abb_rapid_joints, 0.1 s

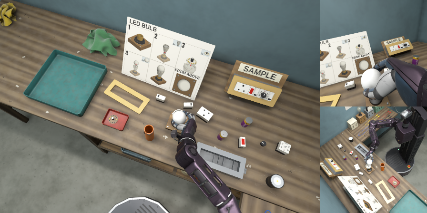R joints 105 6 -91 88 -125 54 -53, 556 214 158, 14 77 -62, 98 -18 0, 51, tips 13 13 104, 20 76 107, 5 76 105, -9 35 47, -18 35 43. Torso joints 453. Base. Camera 273 73 980, 30 26 -92, 67 -74 1
MoveAbsJ [105.3,6.0,-90.8,87.6,-125.1,53.7,-52.8], vmax, fine, tool0;
g_MoveTo 50.5;
Set_thumb [12.9,12.9,104.5];
Set_index [19.7,76.2,107.0];
Set_middle [5.5,75.7,105.0];
Set_ring [-8.6,35.4,47.1];
Set_little [-18.2,35.3,42.8];
Set_torso [453.3];
Set_base [0.0,0.0,0.0];

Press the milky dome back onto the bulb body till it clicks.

MoveAbsJ [104.5,1.8,-91.4,77.9,-122.2,50.5,-59.1], vmax, fine, tool0;
g_MoveTo 35.7;
Set_thumb [13.7,34.2,99.5];
Set_index [19.2,72.2,107.3];
Set_middle [5.5,58.5,102.1];
Set_ring [-8.9,34.9,47.0];
Set_little [-17.9,35.3,42.7];
